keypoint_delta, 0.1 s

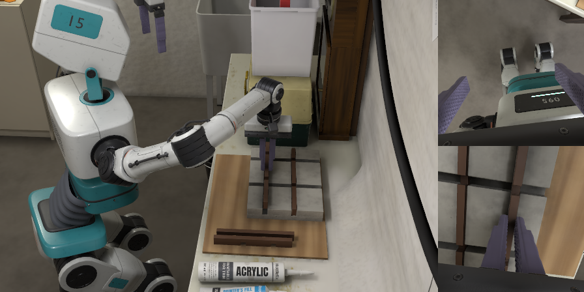R 115 1115 1312, 0 100 -1, -100 0 9, 11. L -220 861 1624, 0 100 0, 43 0 -90, 128. Base. Camera 2055, -1 62 78, 100 2 0

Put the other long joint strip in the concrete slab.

R500510500489500501511500499 L500500500 B500500500
